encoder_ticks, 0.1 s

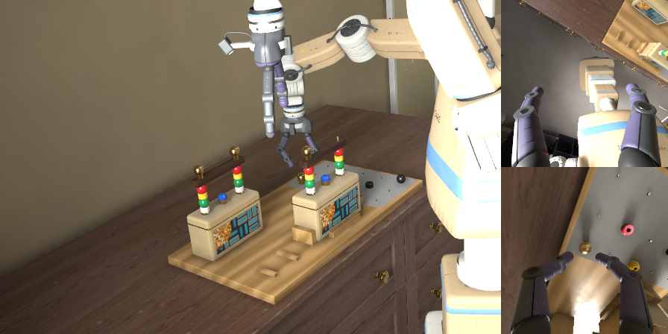R joints 92 39 -129 41 -63 28 -72, 459 -517 86, 0 0 -100, -99 14 0, 34, tips 0 -25 146, 0 25 146. L joints 162 0 -145 83 -49 76 -104, 374 164 474, 0 0 -100, 0 -100 0, 126, tips 0 75 146, 0 -74 147. Torso joints 549. Base. Camera 158 1274 858, 22 -89 -39, -97 -19 -12
3095,2487,582,2519,1327,2368,1225,34,0,-25,146,0,25,146,3890,2044,403,2997,1487,2914,860,126,0,75,146,0,-74,147,549,0,0,2048

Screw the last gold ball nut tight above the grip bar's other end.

3050,2469,578,2480,1362,2381,1230,34,0,-26,145,0,25,146,3890,2044,403,2997,1487,2914,860,126,0,75,146,0,-74,147,549,0,0,2048
